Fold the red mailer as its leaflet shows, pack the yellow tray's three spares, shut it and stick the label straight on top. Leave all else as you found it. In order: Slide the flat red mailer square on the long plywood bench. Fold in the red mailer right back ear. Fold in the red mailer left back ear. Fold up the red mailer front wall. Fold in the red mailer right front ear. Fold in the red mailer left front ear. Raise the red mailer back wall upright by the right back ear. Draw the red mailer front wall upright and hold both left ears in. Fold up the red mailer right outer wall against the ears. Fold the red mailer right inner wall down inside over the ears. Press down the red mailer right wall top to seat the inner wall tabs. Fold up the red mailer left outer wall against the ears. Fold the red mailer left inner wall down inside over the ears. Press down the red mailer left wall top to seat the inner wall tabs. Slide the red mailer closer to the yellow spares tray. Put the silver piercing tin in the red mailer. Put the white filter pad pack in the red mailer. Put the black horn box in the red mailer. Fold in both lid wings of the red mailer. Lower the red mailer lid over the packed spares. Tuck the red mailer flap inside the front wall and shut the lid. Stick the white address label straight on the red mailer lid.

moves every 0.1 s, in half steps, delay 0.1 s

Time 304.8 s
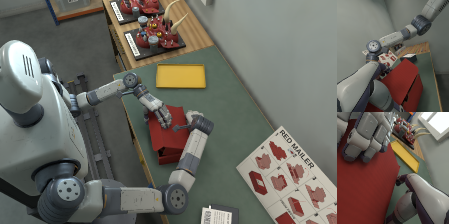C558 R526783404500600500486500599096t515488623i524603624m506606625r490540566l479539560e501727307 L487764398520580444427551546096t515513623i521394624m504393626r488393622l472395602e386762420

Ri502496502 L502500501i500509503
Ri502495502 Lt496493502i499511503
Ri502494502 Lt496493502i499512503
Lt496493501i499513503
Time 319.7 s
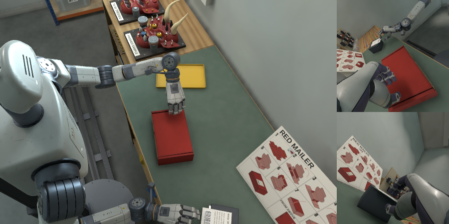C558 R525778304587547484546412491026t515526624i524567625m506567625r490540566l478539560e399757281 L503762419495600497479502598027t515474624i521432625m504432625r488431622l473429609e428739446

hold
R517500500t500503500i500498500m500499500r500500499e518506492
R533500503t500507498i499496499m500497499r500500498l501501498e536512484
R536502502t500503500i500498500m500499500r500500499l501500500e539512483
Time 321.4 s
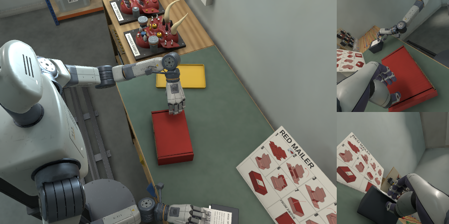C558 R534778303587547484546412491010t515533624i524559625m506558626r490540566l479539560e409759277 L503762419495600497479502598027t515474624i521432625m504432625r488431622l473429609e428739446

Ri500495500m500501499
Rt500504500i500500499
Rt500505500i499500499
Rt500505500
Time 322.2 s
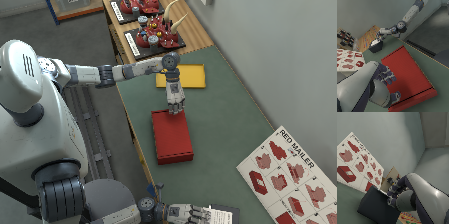C558 R534778303587547484546412491001t515542624i524558625m506558625r490540566l479539559e409759277 L503762419495600497479502598027t515474624i521432625m504432625r488431622l473429609e428739446

Rt501508497i499493498m499495498r500500497
Rr500500497l501501497
Rr500500497
Rr500500497l500500498
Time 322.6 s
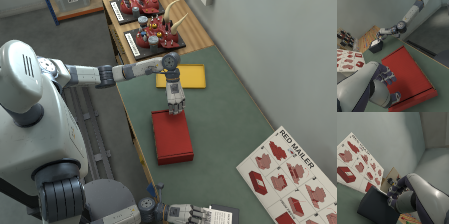C558 R535778303587547484546412491000t515543623i524557625m506557624r490540562l479540556e409759277 L503762419495600497479502598027t515474624i521432625m504432625r488431622l473429609e428739446

Rr500500497l500500498
hold
Rr500501498l500501498
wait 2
R503484499i498493498r499501499l500501499e501500492
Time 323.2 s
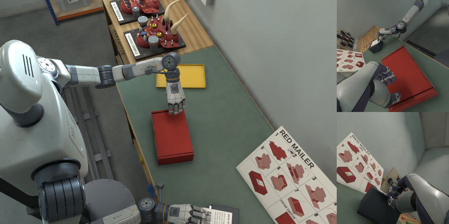C558 R535778303587547484546412491000t515543623i524557625m506557624r491541558l479541552e409759277 L503762419495600497479502598027t515474624i521432625m504432625r488431622l473429609e428739446

R507464499e505498483
R512450498t500507498l500501499e511498478
R512446496r500501499e514498476
R517444496e523498468
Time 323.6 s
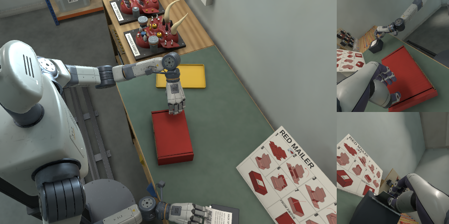C558 R536769303587547484546412491000t515544623i523555625m506556624r490542557l478542551e411759273 L503762419495600497479502598027t515474624i521432625m504432625r488431622l473429609e428740446

R519440497r500501499e532496463
R520442499e528498479
R518446503e519502495
R504460517500496500500e514502497
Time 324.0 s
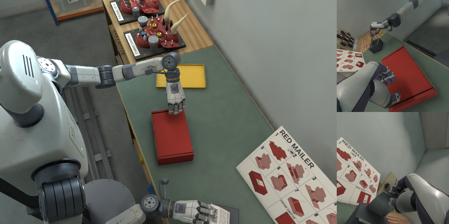C558 R540758303587547484546412491000t515544623i523555625m506556624r490542556l478542551e416759268 L503762419495600497479502598027t515474624i521432625m504432625r488431622l473429609e428739446

R488472536499494502500e505500498
R466484562499490504500
R453488585500486504500e491500507
R444492596500484504500e497500501
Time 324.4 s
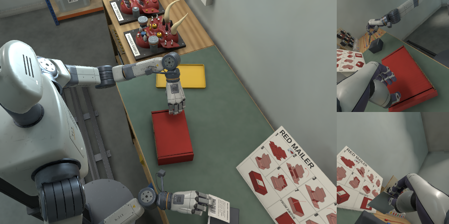C558 R535753314587549490549413495000t515544623i523555625m506556624r490542556l478542551e416759269 L503762419495600497479502598027t515474624i521432625m504432625r488431622l473429609e428739446

R443492598500482504500e500502506
R446492597500482504500e509504506
R446490597500484504500e513506512
R445492599500484504500i499494497r500501500e523506512
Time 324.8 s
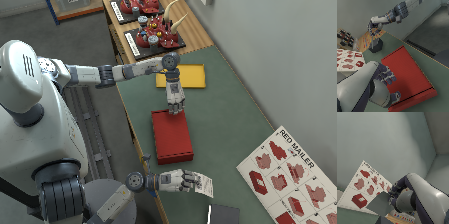C558 R523751335586552500552414501000t515544623i523555625m506556624r490542556l478542551e417760271 L503762419495600497479502598027t515474624i521432625m504432625r488431622l473429609e428740446

R443492598500484504500e520508519
R443492598500482504500e529510520
R448492598500484506500e537512526
R455498601500486504500e557514536
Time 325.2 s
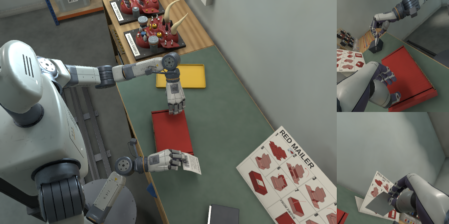C558 R511750356583555509554416506000t515544623i523554625m506556624r490543556l478542551e423762275 L503762419495600497479502598027t515474624i521432625m504432625r488431622l473429609e428739446

R463504602500490504500e554514554
R472508607e533514578
R479510612
R480512615
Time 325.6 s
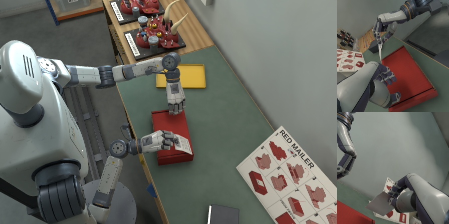C558 R505751378582556513555417509000t515544623i523554625m506556624r490543556l478542551e430764291 L503762419495600497479502598027t515474624i521432625m504432625r488431622l473429609e428739446

R483512605e530498587
R488508566e536496551
hold
hold
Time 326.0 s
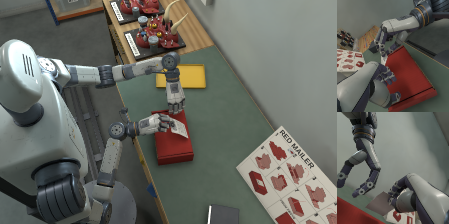C558 R503753393582556513555417509000t515544623i523554625m506556624r490543556l478542551e434764303 L503762419495600497479502598027t515474624i521432625m504432625r488431622l473429609e428739446

hold
hold
hold
R497514501502506501500e509500504 L504502491
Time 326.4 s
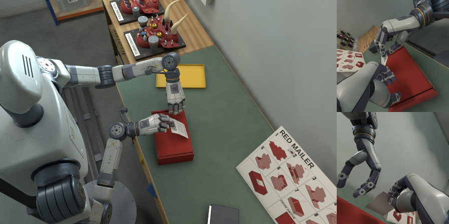C558 R503753392582556513555417509000t515544623i523554625m506556624r490543556l478542551e434764303 L503762419495600497479502598027t515474624i521432625m504432625r488431622l473429609e428739446

R493526497506512500500e518498509 L507502481
R491528496506512500500e519498507 L510502476500502500500
R491526496503506499500e519498501 L509502478
R486528498501502498500e520500493 L509502478
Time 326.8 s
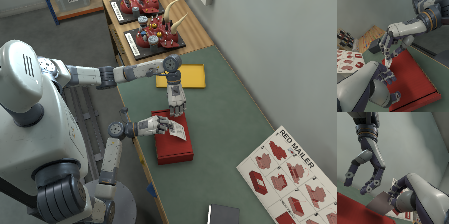C558 R501758392583556509556417502000t515544623i523554625m506556624r490543556l478542551e438764304 L505762415495600497480502598027t515474624i521432625m504432625r488431622l473429609e430740444

R479530498500500496500e510500491 L510502476
R477530497500500494500e499502493 L510502476500502500500
R478534496502500494500 L509502478
R480536496502500494500 L509502478501502498500
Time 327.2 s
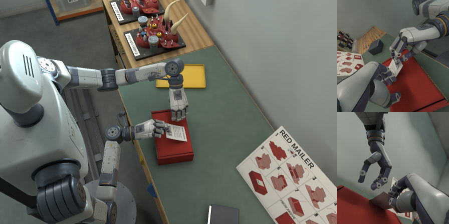C558 R497764391585552510552415502000t515544623i523554625m506556624r490543556l478542551e439764302 L507763410495600497480502598027t515474624i521432625m504432625r488431622l473429609e432740441

R484536498500500496500 L509504471
R486536498500500496500t499506498m500496499 L509518445
R488536497500500496500 L509530419
R492524499501500496500 L505534422
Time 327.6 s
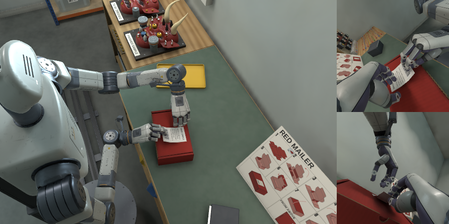C558 R494772391587549510549413501000t515543623i523554624m506556625r490543556l478542551e437764302 L509766399495600497481502598027t515474624i521432625m504432625r488431622l473429609e434742436

L505528446
R500500500 L502526475e499502497
Rt500505498i499496499m500497499 L501526492e496496509
Rt500502500i500499500m500499500 L500526500
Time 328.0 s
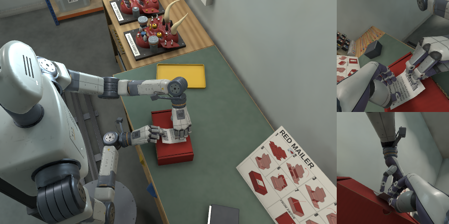C558 R493773390587548510549413501000t514543624i523554624m506555625r490543556l478542551e437764302 L509772392495600497481502598027t515474624i521432625m504432625r488431622l473429609e434743434

Rt500499500i500501500m500501500 L500524500
Rt500497500i500503500m500503500 L498516499
Rt500495500i500505500m500506500
Rt500489500i500507500m500506500r500498503l501498502
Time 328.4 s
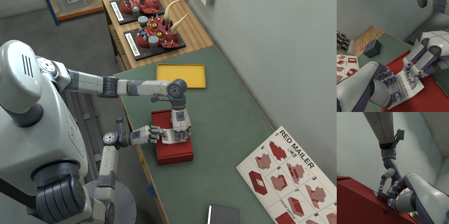C558 R493773390587548510549413501003t515539624i523557625m506559625r490543556l478542551e437764302 L509774392496600497481502598028t515475624i521432625m504432625r488431622l473429609e433743434

Rt500488500r500499503l500499503
R502498501t501489500i501504501r500498506l500498506
R499496502t501491500l500500504 Lt499500500
R499498502t501491500m501501500l500500502
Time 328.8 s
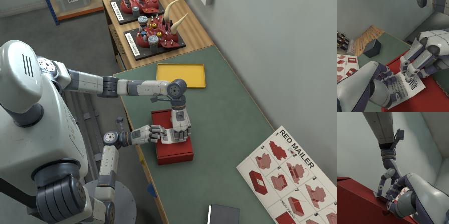C558 R494772390587548510549413501016t515531623i524563625m506562625r490541562l478540556e437764302 L509774392496600498481502598028t515475624i521432625m504432625r488431622l473429609e433743434

R497498501r500500502l500500502 L499510502
R497496501t501493501r500500502 Lm500498500
Rr500500502
R497498501t500496502r500500502l501500501 Lm500498501
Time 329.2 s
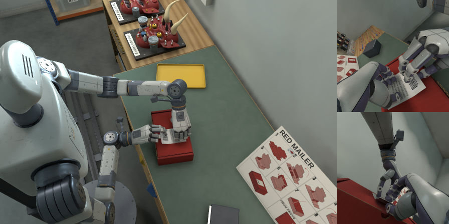C558 R494771390587548510549413501021t515527624i524563626m507563625r490541564l478540558e437764302 L509774392496600498481502598028t515475624i521432625m504432625r488431622l473429609e433743434

Rt501498502
Rt501499501 Lt500496499i500502499m500500501
Rt501500501l500499501 Lt500489498i500505499m500502500
Rt501500500 Lt501484496i500508498m500503499
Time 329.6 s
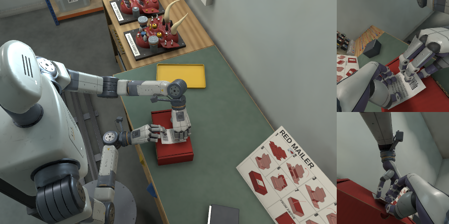C558 R493771390587548510549413501021t515527625i524563626m507563625r490541566l479540559e437764302 L509774392496600497481502598024t515472624i521434624m504432625r488431622l473429609e433743434

R496500500t501501500 Lt501488497i500505499
R483498500t501501500 L499508502499500502500t500501500i500499500m500500501l500499500
R469496496t500502500 Lt499513503i500493502m500497502r500499500
R459492490 Lt499515503i500492502m500494502r500498500l500498500
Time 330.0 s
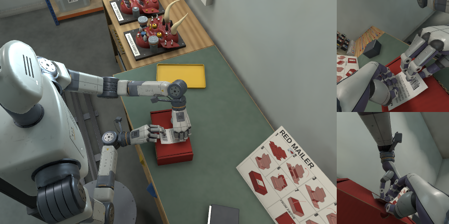C558 R491771390587548510549413501021t516527625i524563626m507563625r490541566l478539560e436764301 L509774391496600496481503598014t516465622i521436624m504435623r488431622l473428609e433744434

R461486474t499503499 Lt499515503i500493501m500493502l500499500
R469480453 L499508502t499513503i500495501m500494502
R477474435 L499502502t499512502i500498500
R481472423 L497490503t499512502i500501500m499496501
